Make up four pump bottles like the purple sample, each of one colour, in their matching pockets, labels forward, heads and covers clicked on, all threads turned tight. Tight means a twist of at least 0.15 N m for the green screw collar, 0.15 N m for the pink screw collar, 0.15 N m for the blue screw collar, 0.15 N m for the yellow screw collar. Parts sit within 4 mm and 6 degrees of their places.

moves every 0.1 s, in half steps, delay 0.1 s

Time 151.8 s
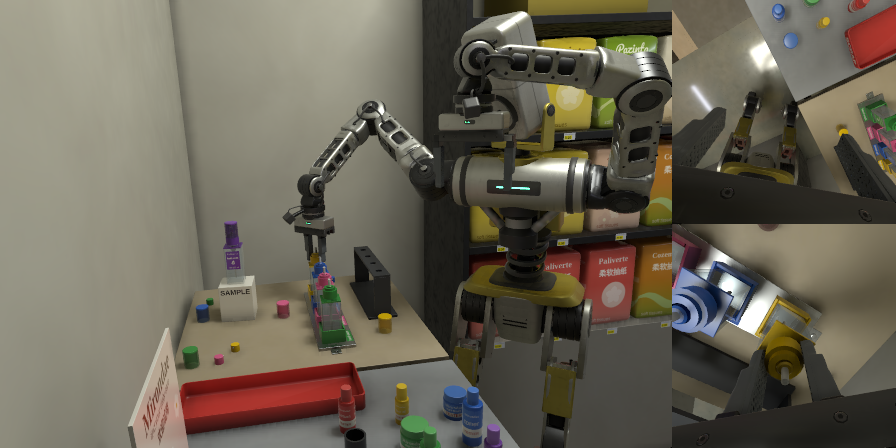C514 R482612598501600500420500560034e528514632 L560541474500600500414500551110e631499475

R500500500500470500508
R500500500500438500500e505518513
R500500500500408500500
R500502500500394500500
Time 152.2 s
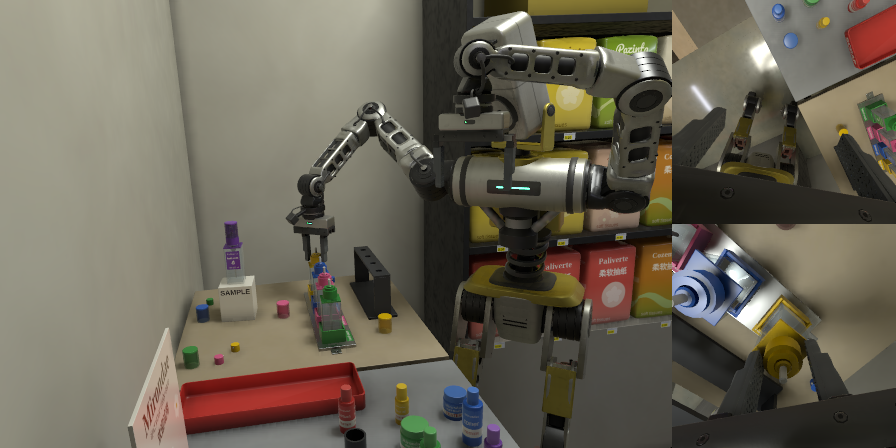C514 R482612598501600501407500538042e528516634 L560541474500600500414500551110e631499475

R501502502500390500500e506518515
R500500500500390500500
R500500500500392500500e505520513
R500500500500392500500
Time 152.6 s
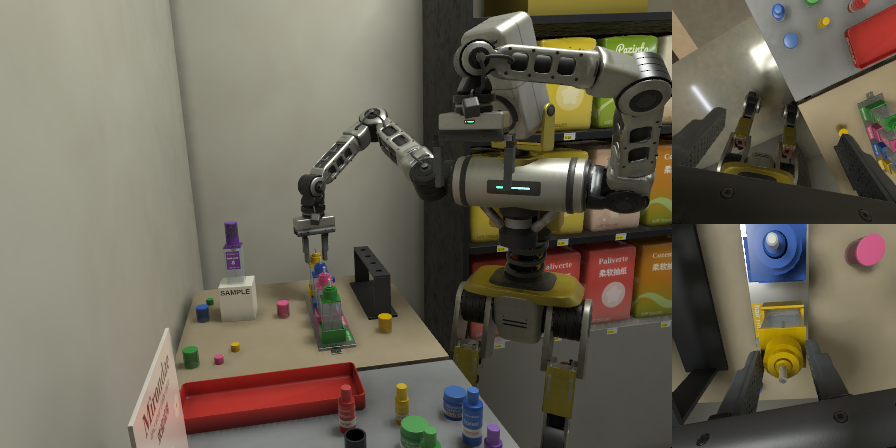C514 R482612598500600501409500458042e529520637 L560541475500600500414500551110e631499475

R500500500500392500500
R500500500500392500500e503518510
R500500500500390500500
R500500500500390500500
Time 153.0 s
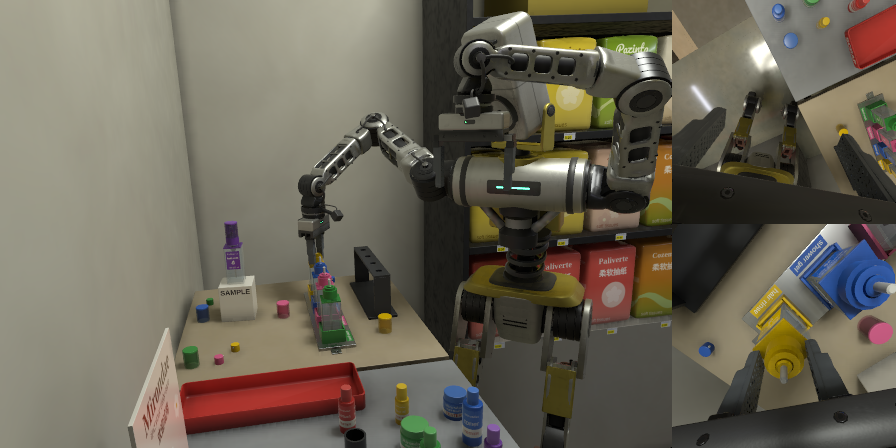C514 R482612598500600500470500405042e530524639 L560541474500600500414500551110e631499475

R500500500500392500500e505516509
R500500500500392500500
R500500500500392500500
R500500500500392500500e504514507
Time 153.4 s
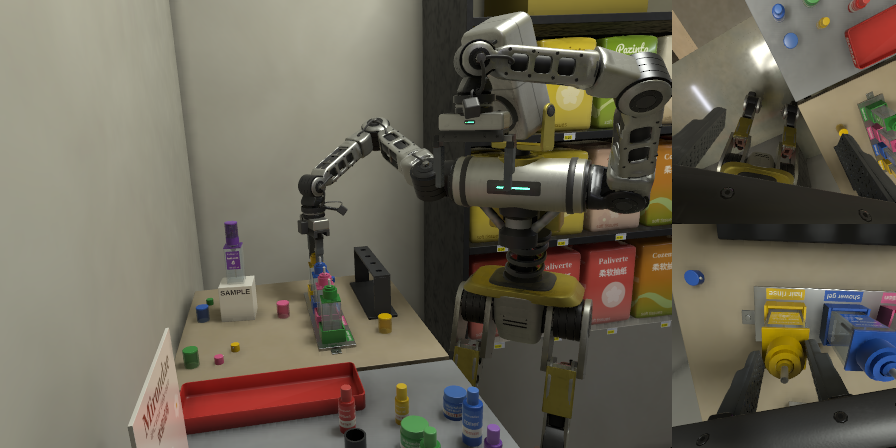C514 R482612598500600500550500414042e531527641 L560541474500600500414500551110e631499475

R500500500500390500500
R500500500500390500500
R500500500500392500500e501516506
R499500498500392500500
